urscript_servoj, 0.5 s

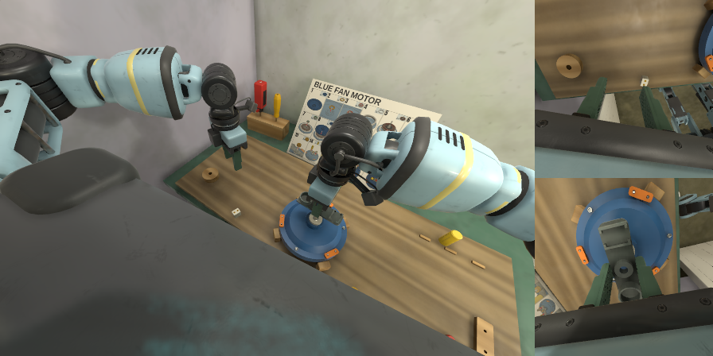R joints 97 8 -88 97 -95 92 7, 394 34 162, -1 0 -100, -99 17 1, 33. L joints 115 61 -106 115 94 -83 25, 411 304 189, -1 0 -100, -48 -88 0, 47. Torso joints 497. Base. Camera 109 35 577, 57 30 -77, 46 -89 0
servoj([1.6858, 0.1481, -1.5411, 1.6844, -1.6658, 1.5989, 0.1294]) # right
rq_move(179) # right
servoj([2.0135, 1.0651, -1.8531, 2.0123, 1.6377, -1.4552, 0.4312]) # left
rq_move(146) # left
set_torso([0.497])
set_base([0.000, 0.000, 0.0000])

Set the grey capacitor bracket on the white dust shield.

servoj([1.6683, 0.1455, -1.5630, 1.6898, -1.6920, 1.5845, 0.1308]) # right
rq_move(188) # right
set_base([0.000, 0.000, -0.0001])
